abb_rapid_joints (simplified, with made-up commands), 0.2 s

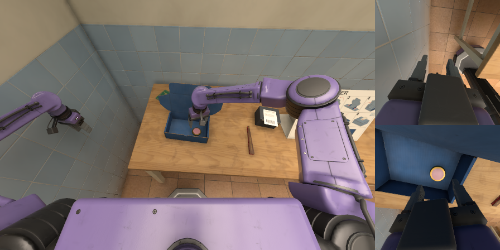R joints 104 18 56 89 -54 -72 67, 512 -57 107, 1 0 -100, 27 -96 0, 73. L joints 120 79 41 83 -57 -86 16, 464 558 123, 0 0 -100, -15 -99 0, 50. Torso joints 777. Base. Head 0 57. Camera 120 1 700, 54 0 -84, 0 -100 0
T_ROB_R: MoveAbsJ [104.4,17.6,55.9,88.6,-53.8,-72.1,66.9], v10, fine, tool0;
T_ROB_R: g_MoveTo 73.0;
T_ROB_L: MoveAbsJ [120.5,79.2,41.0,82.7,-56.8,-85.6,16.1], v10, fine, tool0;
T_ROB_L: g_MoveTo 49.7;
Set_torso [777.5];
Set_base [0.0,0.0,0.0];
Set_head [-0.1,57.4];

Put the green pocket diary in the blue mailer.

T_ROB_R: MoveAbsJ [104.2,17.7,55.9,88.4,-53.8,-72.1,66.6], v50, fine, tool0;
T_ROB_L: MoveAbsJ [120.4,79.0,41.0,82.7,-56.7,-85.5,16.3], v80, fine, tool0;
Set_base [1.5,0.0,-1.1];
